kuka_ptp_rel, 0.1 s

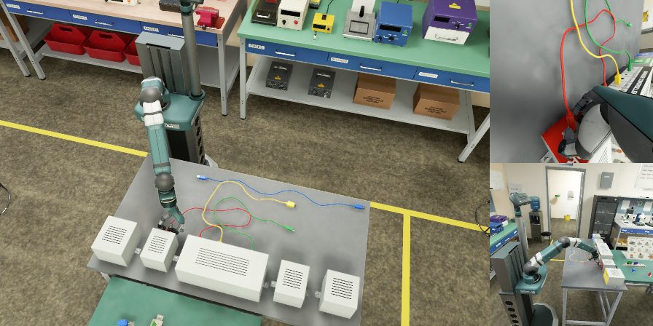R joints -29 51 70 28 -83, 704 319 894, 60 -35 -72, -3 89 -46, 15, tips 15 25 106, 17 67 108, 6 43 74. Torso joints 581. Base. Camera 1358 839 2369, -59 -17 -79, -28 96 0

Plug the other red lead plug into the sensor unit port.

PTP_REL {A1 0.01, A2 -0.07, A3 0.10, A4 -0.05, A5 -0.01}
GRIP(12.8)
